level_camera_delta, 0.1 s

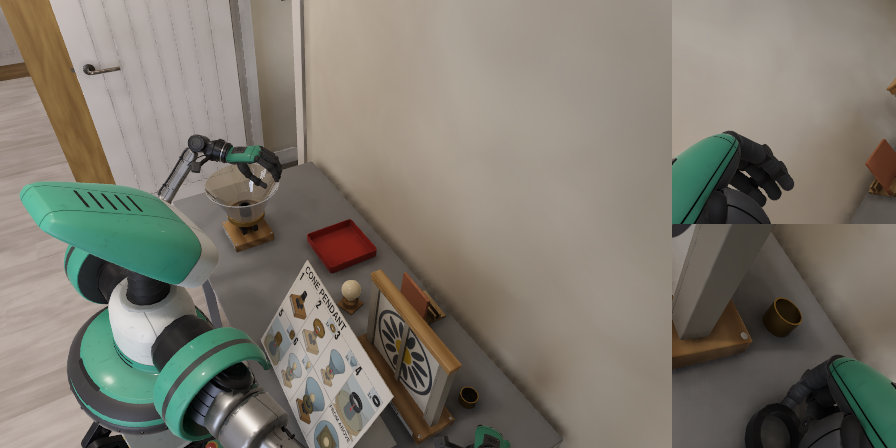R 350 1126 458, 1 100 1, 44 -1 90, 33, tips 15 14 124, 15 79 126, 6 44 73, -10 40 65, -21 39 59. L -173 803 1087, 62 77 -13, -76 63 15, 35, tips 15 -22 124, 21 -72 125, 4 -72 125, -12 -72 121, -28 -75 109. Base. Camera 1141, 1 66 75, 100 -2 0

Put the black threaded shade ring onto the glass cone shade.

R500494500500500500484t501516498i502484498m500500497r500500497l501500498 L500500500500500500499t500501500m500500500r500500500 B500500500
